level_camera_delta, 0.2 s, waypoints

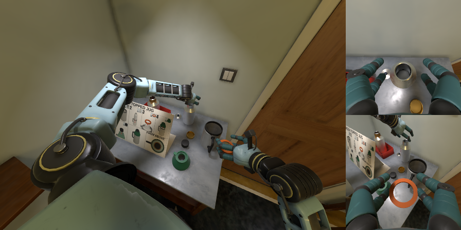R 219 415 250, -22 58 79, 96 0 27, 53, tips 19 -35 131, 19 34 131, -19 35 131, -19 -35 131. L 126 495 641, 29 71 64, 91 0 -41, 79, tips 19 47 131, 19 -48 131, -19 -47 131, -19 47 131. Base. Head 40 45. Camera 731, 0 71 70, 100 0 0

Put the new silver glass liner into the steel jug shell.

R500500500500500500501t500500500i500500500m500460487r500539487 L505520510500499500489t500494500i500505500m500506500r500494500 B500500500 E496498
